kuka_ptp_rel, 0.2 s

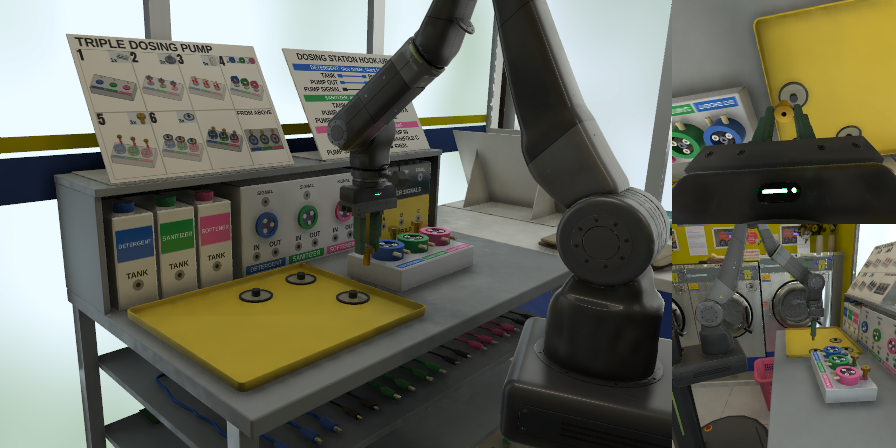R joints 14 35 95 0 49 11, 479 -172 112, 0 1 -100, 42 91 0, 27. Torso joints 468. Base. Camera 93 826 418, 40 -88 -24, -91 -42 1

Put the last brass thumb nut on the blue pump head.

PTP_REL {A1 2.45, A2 1.13, A3 -3.16, A4 0.01, A5 2.05, A6 -10.65}
GRIP(14.0)
